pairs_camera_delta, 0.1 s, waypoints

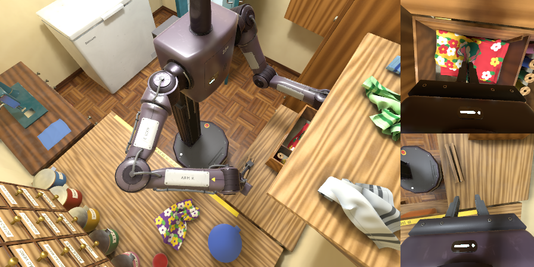R 186 228 850, 34 28 90, 76 48 -44, 36. L 623 12 947, 30 48 82, -58 78 -24, 4. Base. Camera 1879, -4 -41 -91

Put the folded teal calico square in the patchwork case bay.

R: position x=+0 y=+0 z=+0 | L: position x=-10 y=+20 z=+9 rotation rx=+2.4 ry=+1.5 rz=-2.2 grip=-4 | base forward=+0 left=+0 turn_left=+0.1
